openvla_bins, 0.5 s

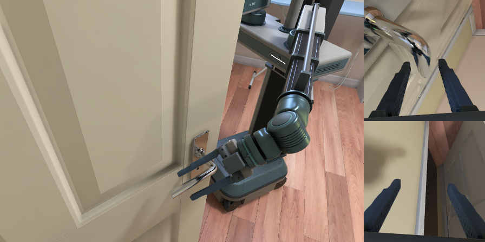R -64 -222 1065, -46 86 22, 67 50 -54, 80. L 17 142 565, -83 50 26, 49 87 -11, 48. Camera 1602, 4 -76 -65

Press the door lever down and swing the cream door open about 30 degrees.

128 128 128 128 128 128 255 192 98 125 106 91 134 152
